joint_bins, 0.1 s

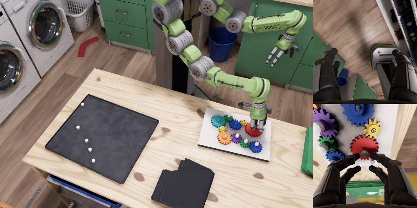R joints -11 30 21 62 142 125 26, 657 -55 70, 21 14 -97, -55 84 0, 21, tips 18 -19 147, 18 19 147, -18 18 146, -18 -18 146. L joints 26 -35 91 61 71 -160 135, 398 350 97, 0 0 -100, 0 -100 0, 126, tips 18 74 147, 18 -74 147, -18 -74 147, -18 74 147. Torso joints 638. Base. Camera 1037 -808 1148, -55 30 -78, 52 85 -4

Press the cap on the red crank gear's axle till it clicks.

128 128 129 128 127 130 127 22 128 130 126 128 123 126 128 124 126 128 132 126 128 128 128 128 128 128 128 255 128 128 128 128 128 128 128 128 128 128 128 128 128 128 128 128
